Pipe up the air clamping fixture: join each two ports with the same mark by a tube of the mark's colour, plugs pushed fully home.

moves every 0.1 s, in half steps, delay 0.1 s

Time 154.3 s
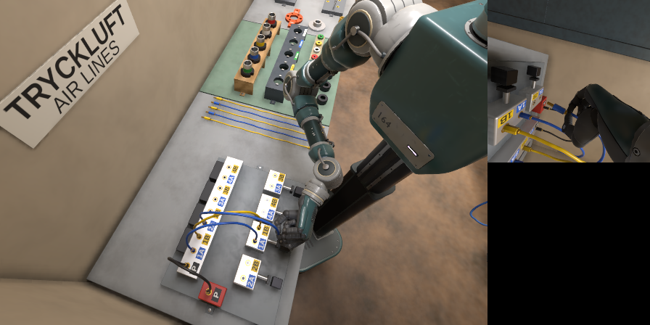C561 R526664277412544481518493402000t518539606i519553608m507545563r490543556l478541551e553642391

R436512406498528502500e492524374
R430522431498518502500e475508411
R435534457500510500500e474500445
R448540475500504500500e477498469
R464540489
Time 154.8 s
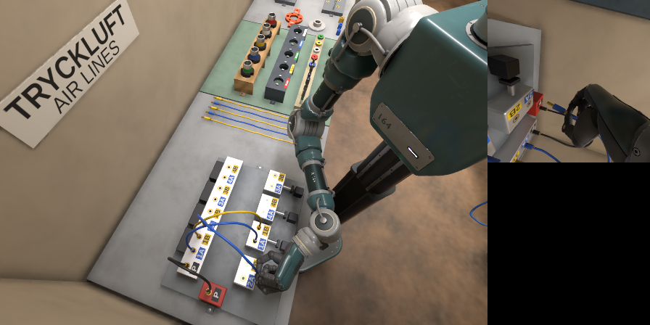C561 R511668256410543502495494400000t518539606i519553608m507545563r490543556l478541551e553648362

R477534495t505527477i507473476r500500499
R486524498t504524482i506476481m500500499r500501498l500501499
R492516497t503521485i505479484m500501497l500501498
R498508498t502517489i504482488r500501498
Rt502515491i504484490m500500499r500500499
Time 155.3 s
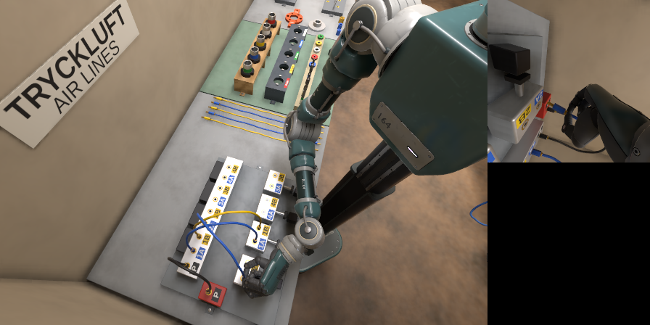C561 R504676255409542502495493400000t518539606i519553608m507546561r490544555l478542550e551648360

Rm500499501r500500501l501500501
Rm500499502
hold
hold
R499506504m500500501r500499500
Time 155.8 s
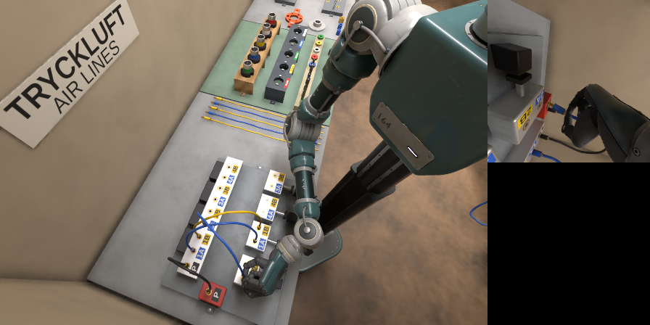C561 R504676255409542502495493400000t518538606i519553608m507545562r490544555l478542550e550648360

R495510509
R493514511
R495514509
R499514504500500502500l500500501
R502512500505500503500
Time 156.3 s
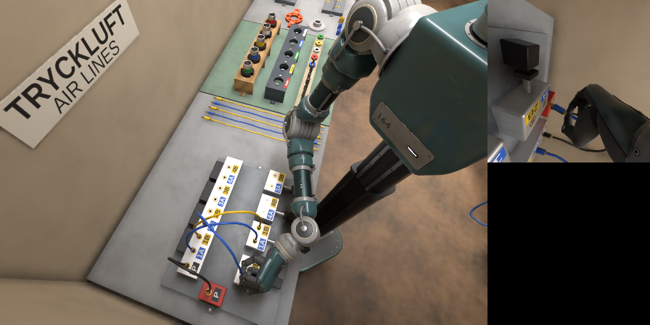C561 R502679256409542502495493400000t518538606i519553608m507545562r490543556l478542550e550648361

R507508493511500507500
R509504489520500511500
R510504488522500511500
R509502491519500509500t502517489i504483488
R505502495t503520486i505481485
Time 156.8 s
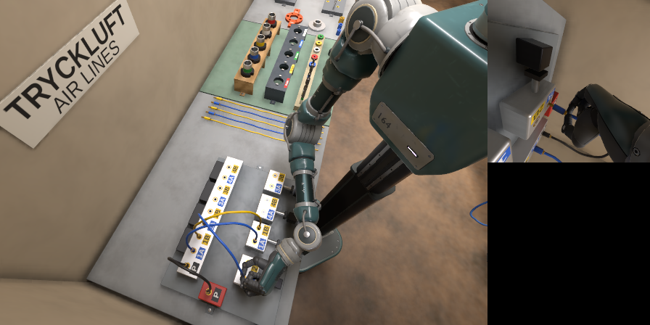C561 R503680255407536506495504400000t518538606i519553608m507545562r490543556l478542551e551648358

Rt503523484i505478483
Rt504525481i506476480
Rt504528478i506474477
R502502500t505530475i507473474
R502508500
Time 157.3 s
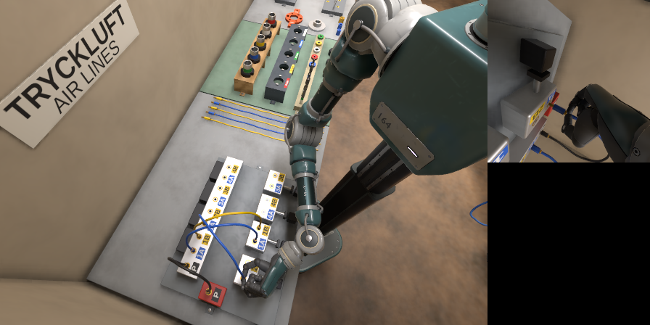C561 R503680255406534508495509401000t518538606i519553608m507545562r490543556l478542551e551648356

R504516499
R504524501
R505532503
R505534503
R505538505502500500500
